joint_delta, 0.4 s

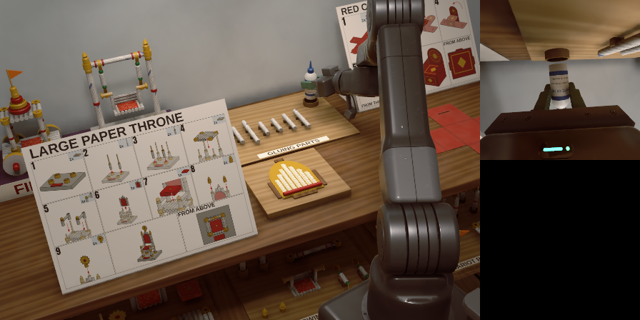R joints 34 59 60 96 38 66, 775 -302 859, 94 12 -33, -13 99 0, 33. Torso joints 370. Base. Camera -441 573 1628, 73 -38 -56, -50 -86 -8

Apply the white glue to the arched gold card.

R501513498514503481498 B500500500
